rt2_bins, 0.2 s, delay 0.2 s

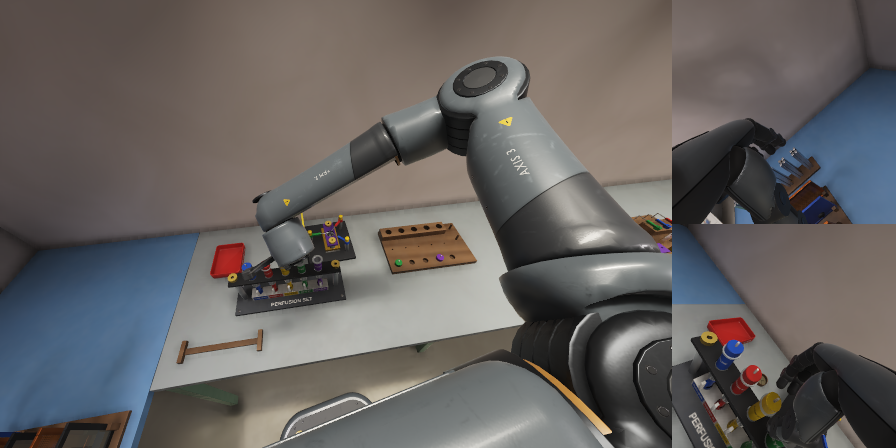R 498 11 203, 5 -4 -100, 98 20 4, 36, tips 15 21 123, 26 72 124, 6 75 124, -13 41 60. L 347 603 356, 0 1 -100, -23 -97 -1, 96, tips 17 13 122, 29 -106 123, 6 -107 125, -18 -107 121. Base. Head -17 48. Camera 126 -23 722, 64 -20 -74, -30 -95 0

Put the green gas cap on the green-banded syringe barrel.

0 127 84 132 128 129 102 147 128 128 128 128 128 128 128 128 127 128 128 128 128 128 128 128 128 128 0 128 128 128 128 128 128 128 128 128 128 128 128 128 128 128 128 128
